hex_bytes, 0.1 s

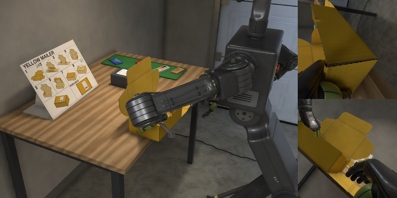R 262 836 1415, -70 72 0, -72 -70 2, 73, tips 15 3 125, 21 91 125, 4 90 126, -13 91 122, -27 93 108. L -31 829 1207, -64 75 17, -38 -12 -92, 4, tips 13 -48 123, 21 -66 124, 4 -67 124, -13 -67 122, -28 -68 109. Base. Camera 1655, 1 48 88, 100 -1 0

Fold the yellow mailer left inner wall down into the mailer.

72D7A37FA7DF7B98503EC800800800800800800800800800800800800800800800800800800800800800FFF800800800800800800800800800800800800800800800800800800
